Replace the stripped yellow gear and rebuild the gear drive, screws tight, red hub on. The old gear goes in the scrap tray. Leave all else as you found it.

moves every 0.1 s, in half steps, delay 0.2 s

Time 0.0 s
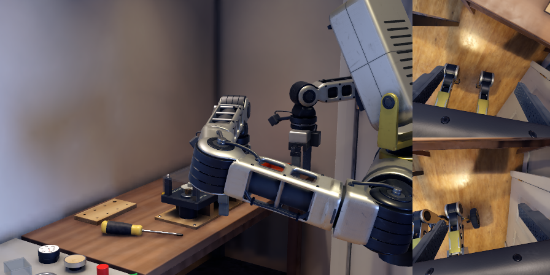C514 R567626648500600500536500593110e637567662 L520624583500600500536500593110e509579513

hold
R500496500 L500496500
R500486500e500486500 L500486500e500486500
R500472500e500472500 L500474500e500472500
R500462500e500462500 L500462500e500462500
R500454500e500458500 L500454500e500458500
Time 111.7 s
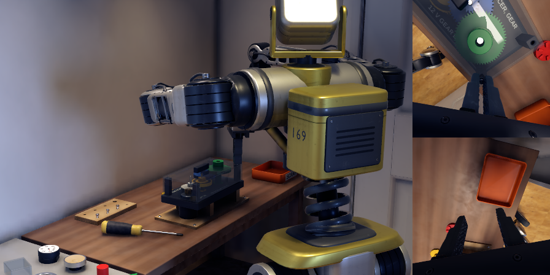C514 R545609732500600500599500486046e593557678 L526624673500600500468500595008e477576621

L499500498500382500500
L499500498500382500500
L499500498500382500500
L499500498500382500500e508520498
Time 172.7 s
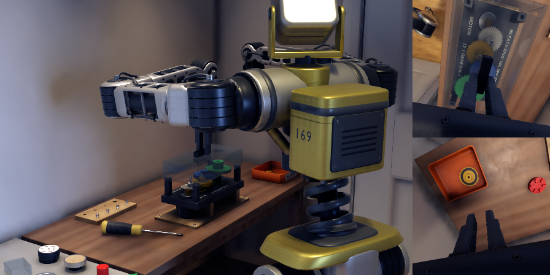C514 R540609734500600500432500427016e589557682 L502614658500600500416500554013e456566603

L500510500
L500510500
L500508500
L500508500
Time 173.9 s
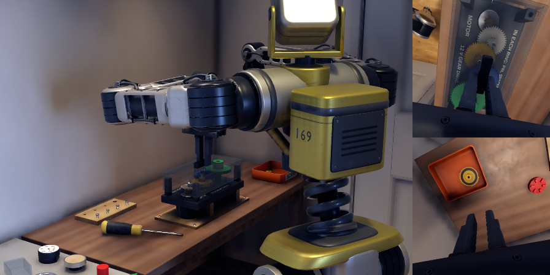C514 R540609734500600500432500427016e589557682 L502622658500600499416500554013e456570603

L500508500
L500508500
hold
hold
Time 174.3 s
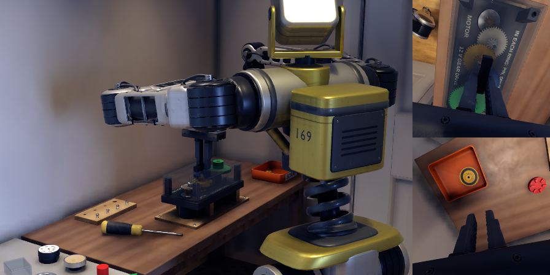C514 R540609734500600500432500427016e589557682 L502624658500600500416500554013e456571602

L500500500
hold
L500502500500500500517
hold
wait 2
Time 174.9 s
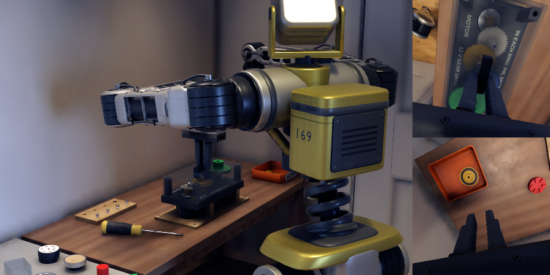C514 R540609734500600500432500427016e589557682 L502624658500600500416500554030e456571602

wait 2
L500484500
L492470500
L461466502500496500500
L426472501500492500488
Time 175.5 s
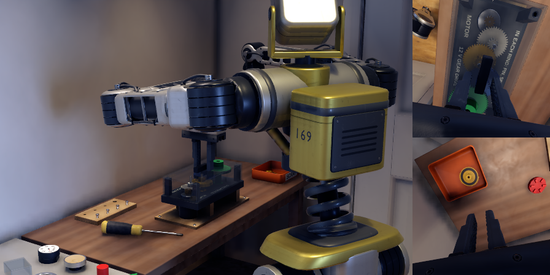C514 R540609734500600500432500427016e589557682 L502622658500600500416500554030e456570602

L403488501500490500500
L393508502500490500500
L391526504500490500500
L395540503500490500500
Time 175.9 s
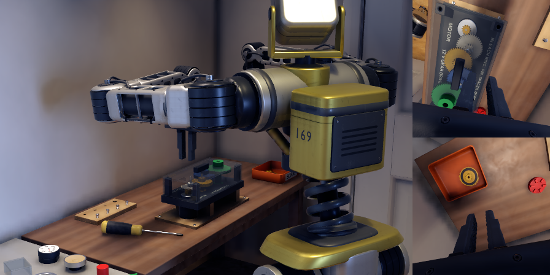C514 R540609734500600500432500427016e589557682 L485618658500600500413500549018e449568594

L399552502500492500500
L405560502500492500500
L416564502500492500500
L430562500501492502500
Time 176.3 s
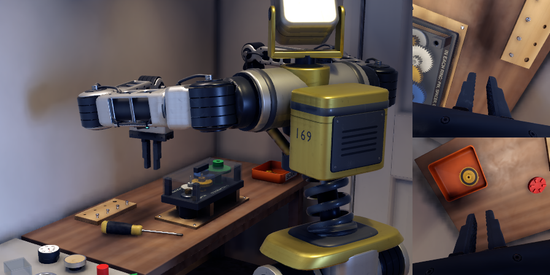C514 R540609734500600500432500427016e589557682 L462627659501600500410501543018e445572588

L457552501
L484538500
L498518501
hold
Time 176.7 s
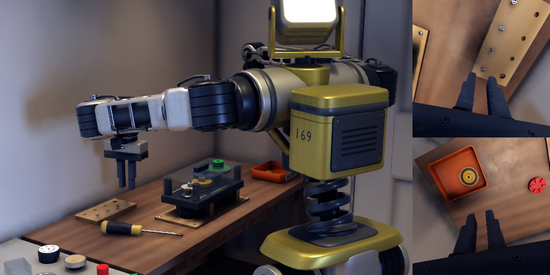C514 R540609734500600500432500427016e589557682 L449640659500600500408500539018e446576588

hold
hold
L500500500
L501508502
L501522502
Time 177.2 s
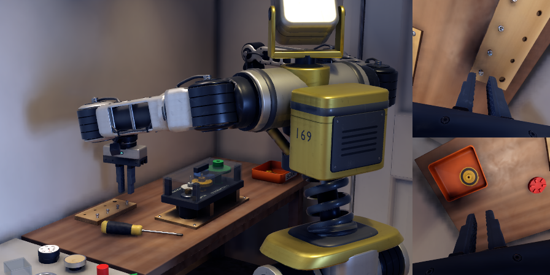C514 R540609734500600500432500427016e589557682 L450641659500600500408500539018e446576588

L502532501
L502534501
L500526500
L500512500
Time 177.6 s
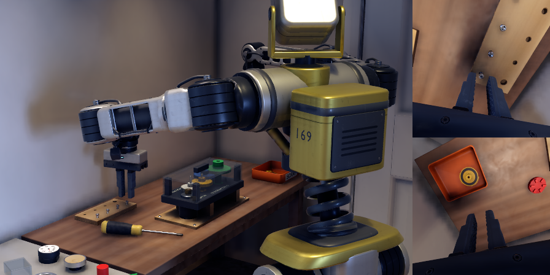C514 R540609734500600500432500427016e589557682 L450646660500600500408500539018e447579589

hold
L500500500
L500500500500500500482
hold
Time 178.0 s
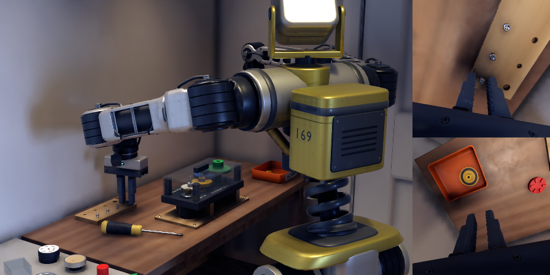C514 R540609734500600500432500427016e589557682 L450649660500600500408500539018e447580589

hold
hold
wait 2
L500486500
L502472501500498500500
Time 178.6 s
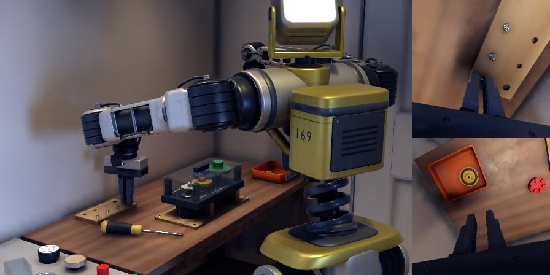C514 R540609734500600500432500427016e589557682 L450649660500600500408500539008e447580589

L511456503500488500500
L526444505500476500500
L554440510500452500500
L578442514499430498500
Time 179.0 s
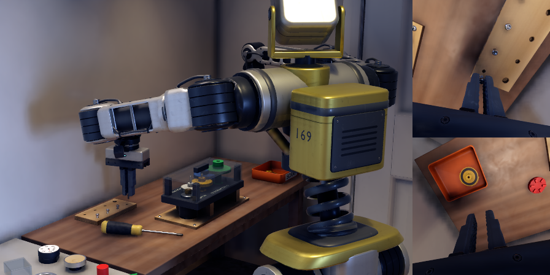C514 R540609734500600500432500427016e589557682 L453640660500600500405500530008e446576589

L591442517499422498500
L594440519500418500500
L593440517498418501500
L593442517499416498500
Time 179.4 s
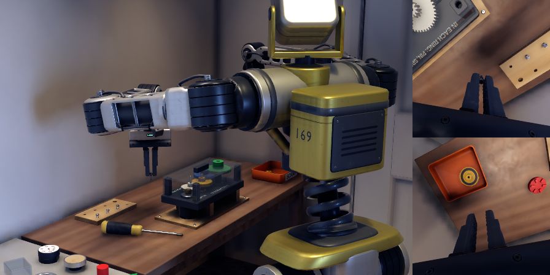C514 R540609734500600500432500427016e589557682 L472627664500600500403500474008e450572595

L596454520500412500500
L601466521500408500500
L607480519500404500500
L608490519500402500500
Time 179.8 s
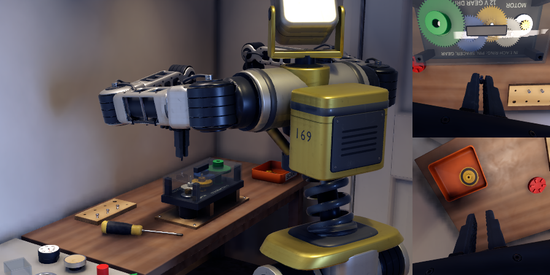C514 R540609734500600500432500427016e589557682 L493616668500600500440500420008e458569605

L607494521499404498500
L601494521499408498500
L583502515500422500500
L561512511502442499500
